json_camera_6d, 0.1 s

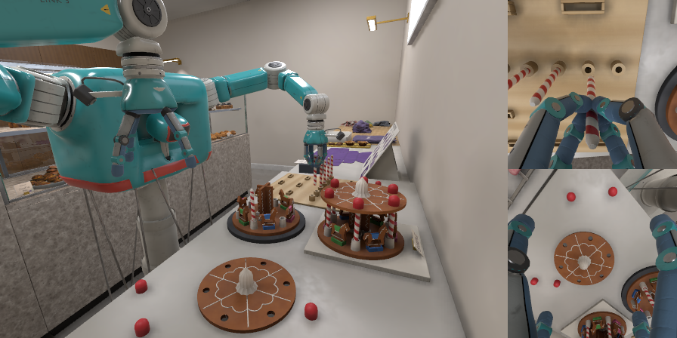R -163 -18 423, 5 96 26, 46 -25 85, 126, tips 0 -73 123, 72 0 123, 0 72 123, -72 0 123. L 225 -19 919, 5 96 26, 21 25 -95, 5, tips 0 8 123, 9 0 123, 0 -10 123, -9 0 123. Base. Camera 1224, -5 -96 -27
{"right": {"position": [-0.163, -0.018, 0.423], "rotation": [-0.889, -0.080, 0.451, 0.456, -0.255, 0.853], "gripper": 0.126, "thumb": [0.000, -0.073, 0.123], "index": [0.072, 0.000, 0.123], "middle": [0.000, 0.072, 0.123], "ring": [-0.072, 0.000, 0.123]}, "left": {"position": [0.225, -0.019, 0.919], "rotation": [0.976, -0.107, 0.191, 0.212, 0.248, -0.945], "gripper": 0.005, "thumb": [0.000, 0.008, 0.123], "index": [0.009, 0.000, 0.123], "middle": [0.000, -0.010, 0.123], "ring": [-0.009, 0.000, 0.123]}, "base": [0.000, 0.000, 0.000]}

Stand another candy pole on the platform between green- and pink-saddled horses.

{"right": {"position": [-0.163, -0.018, 0.423], "rotation": [-0.889, -0.080, 0.451, 0.456, -0.255, 0.853], "gripper": 0.126, "thumb": [0.000, -0.073, 0.123], "index": [0.072, 0.000, 0.123], "middle": [0.000, 0.072, 0.123], "ring": [-0.072, 0.000, 0.123]}, "left": {"position": [0.183, -0.039, 0.903], "rotation": [0.993, -0.078, 0.087, 0.104, 0.257, -0.961], "gripper": 0.000, "thumb": [0.000, -0.002, 0.118], "index": [-0.003, 0.000, 0.116], "middle": [0.000, 0.006, 0.115], "ring": [0.007, 0.000, 0.114]}, "base": [0.000, 0.000, 0.000]}
